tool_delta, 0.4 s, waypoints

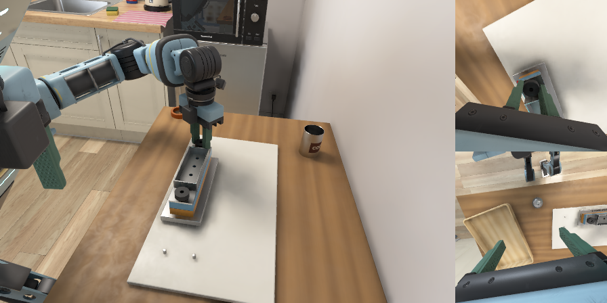R -169 210 162, 0 100 0, 0 0 100, 110. L -47 440 621, 0 100 0, 71 0 -70, 31. Base. Camera 529, 3 60 80, 100 -5 0

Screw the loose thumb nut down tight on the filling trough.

L500500499500500432515 B500500500
